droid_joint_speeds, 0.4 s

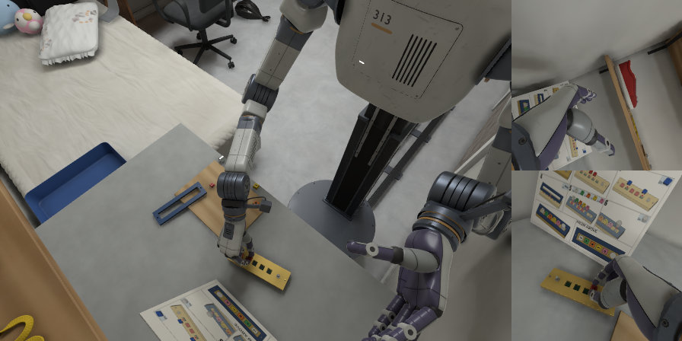R joints 15 18 -35 87 33 -48 22, 525 -44 835, -10 39 -91, 97 24 0, 2, tips 15 35 124, 16 58 126, 7 45 63, -10 42 56, -22 42 51. L joints 3 19 -9 142 -7 -57 131, 526 192 1257, 79 -59 14, -61 -75 26, 96, tips 15 12 123, 21 -106 124, 4 -106 125, -13 -107 122, -28 -104 102. Torso joints 838. Base. Camera 652 135 1642, -37 -38 -85, -68 73 -3

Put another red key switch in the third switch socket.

[0.00, -0.01, 0.00, -0.01, -0.01, 0.00, 0.00, 1.00, 0.000, 0.000, 0.000, 0.000, 0.000, 0.000, 0.000, 0.000, 0.000, 0.000, 0.000, 0.000, 0.000, 0.000, 0.000, 0.00, 0.00, 0.00, 0.00, 0.00, 0.00, 0.00, 0.00, 0.000, 0.000, 0.000, 0.000, 0.000, 0.000, 0.000, 0.000, 0.000, 0.000, 0.000, 0.000, 0.000, 0.000, 0.000, 0.000, 0.000, 0.000, 0.000]
